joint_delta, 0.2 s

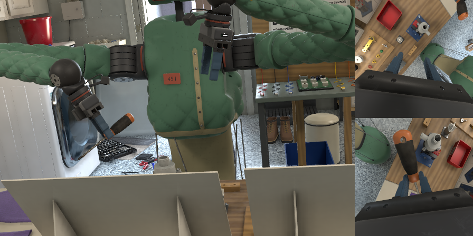R joints 117 60 -112 128 -67 60 112, 603 -174 197, 0 44 -90, 79 56 27, 26. L joints 96 48 -69 115 110 -97 8, 650 142 359, 1 -25 -97, -90 -42 10, 55. Torso joints 631. Camera 1869 259 584, -95 -17 -27, -14 98 -12

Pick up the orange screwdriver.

R489532499529535429643485 L468484532532502545332500
